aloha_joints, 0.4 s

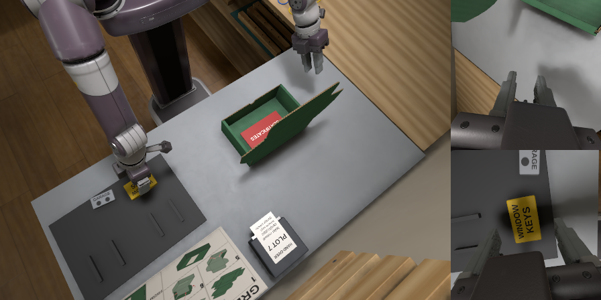R joints 18 43 31 80 -34 26 102, 464 -375 908, 0 -26 -97, -100 -3 1, 83. L joints 12 22 45 99 1 -18 -91, 487 277 956, 51 11 -85, -83 -17 -53, 30. Torso joints 800. Base. Camera 738 -274 1607, -26 22 -94, 58 82 3
[0.203, 0.380, 0.784, 1.735, 0.012, -0.312, -1.584, 0.32, 0.309, 0.749, 0.533, 1.399, -0.599, 0.448, 1.775, 0.88, 0.800, 0.000, 0.000, 0.000]

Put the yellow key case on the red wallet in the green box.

[0.202, 0.381, 0.783, 1.734, 0.014, -0.311, -1.585, 0.32, 0.323, 0.833, 0.538, 1.328, -0.622, 0.431, 1.787, 0.88, 0.799, 0.000, 0.000, 0.000]
